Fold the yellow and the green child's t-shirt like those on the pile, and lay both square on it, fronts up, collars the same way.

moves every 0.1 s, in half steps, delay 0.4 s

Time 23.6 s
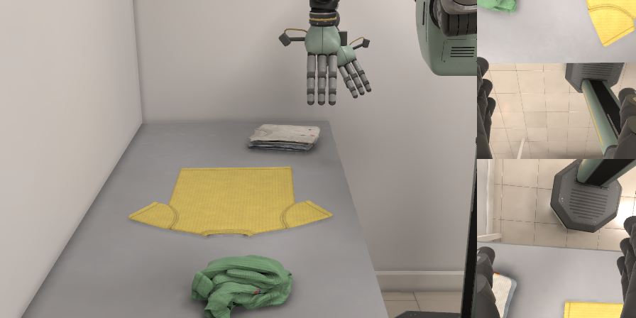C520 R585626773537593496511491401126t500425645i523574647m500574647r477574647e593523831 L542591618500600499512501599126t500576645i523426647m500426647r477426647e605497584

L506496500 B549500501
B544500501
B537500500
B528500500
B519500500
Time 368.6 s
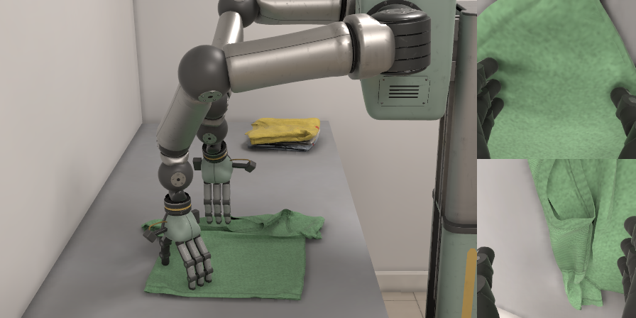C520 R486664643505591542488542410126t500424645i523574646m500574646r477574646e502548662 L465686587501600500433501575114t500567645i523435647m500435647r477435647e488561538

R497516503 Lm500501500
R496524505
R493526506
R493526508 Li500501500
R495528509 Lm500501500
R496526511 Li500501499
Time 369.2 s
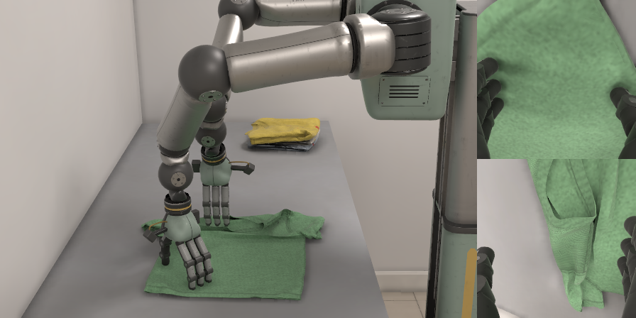C520 R485667643505591542489543410126t500424645i523574646m500574646r477574646e502551661 L465686587500600500433501575114t500567645i523435647m500435647r477435647e488561538

R497524514
R496520516
R499514515e501508503
R501506515e500500504
R503500516e500498511 Li500500501
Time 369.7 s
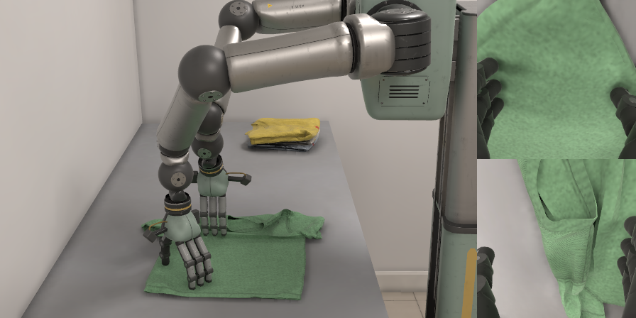C520 R483674645505590542489543410126t500424645i523574646m500574646r477574646e502557661 L465686587500600500433501575114t500567645i523435646m500435647r477435647e488561538

R505500521e500500517
R505498526e499498519 Lt500499500i500500501r500501500
R508498531e501492522
R506498534e500498528
R507500539e501506537
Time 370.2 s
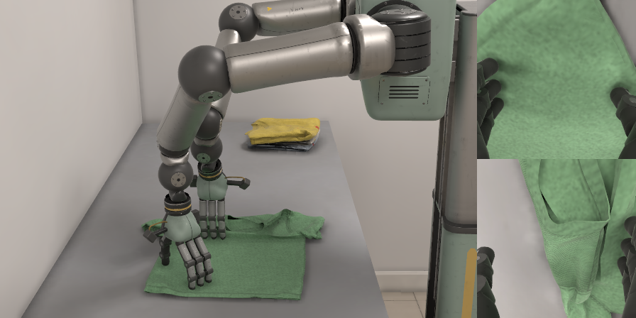C520 R482677649505591542488542410126t500424645i523574646m500574646r477574646e502557663 L465686587500600500433500575114t500567645i523435646m500435646r477435647e488561538

R506500541e503512544
R508500541e504504540
R507500543i500500501m500499501e505498534
R505500543500500500500r500498501e505506538
R507500539e509512546 Lm500499500r500499500
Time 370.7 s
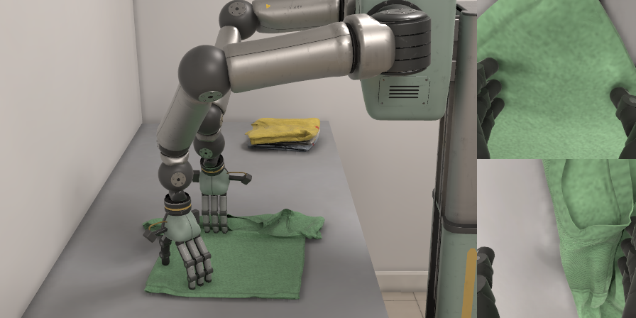C520 R484677658505591542489542410126t500424645i523574646m500575646r477574646e502557673 L465686587500600500433501575113t500566645i523435647m500436647r477436646e488561538

R508498541i500499500r500498501e508510541 Lm500499500
R508498541
R506498541r500499501 Lm500501500
R507498539 Lm500501500
R507498539e510502531
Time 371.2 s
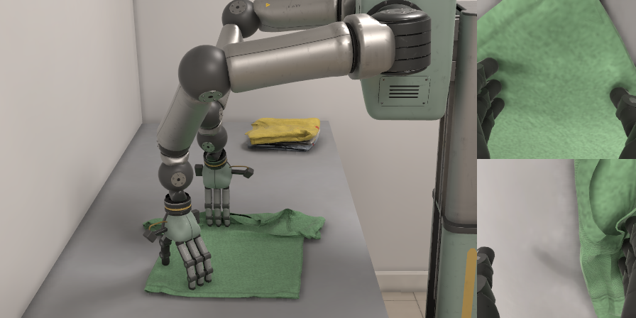C520 R485677670505591542489542410126t500424645i523575647m500574646r477574646e504557685 L465686587500600500433501575113t500566645i523435647m500435647r477435646e488561538

R507498539e513514539 Lt500501500
R507498539
R508498541 Li500500499
R506494541
R506494541
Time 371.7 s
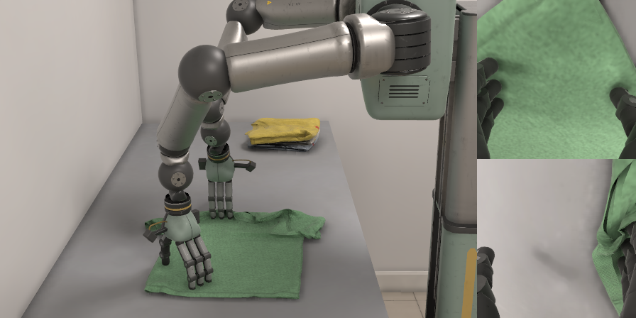C520 R487677681505591542489542410126t500424645i523574646m500574647r477574647e507557695 L465686587500600500433501575113t500566645i523435647m500435646r477435646e488561539

R507492539 Lr500500501
R508490537e517498534 Lt500499500
R506484536e521502540 Li500500501
R504482536r500500499 Lm500500501
R505478532 Lr500501500
